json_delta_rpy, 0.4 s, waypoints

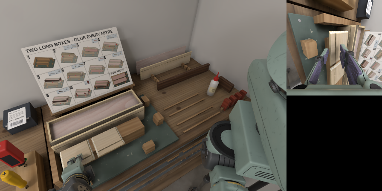R 702 148 112, 51 -51 -70, 50 -49 72, 34. Base. Camera 414 300 693, 19 -67 -71, -96 -27 -1

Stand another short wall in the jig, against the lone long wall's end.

{"arm": {"position": {"x": 9.4, "y": -9.0, "z": -12.4}, "rotation": {"roll": 0.0, "pitch": -0.3, "yaw": 0.2}}, "base": {"forward": 0.0, "left": -0.1, "turn_left": 0.0}}
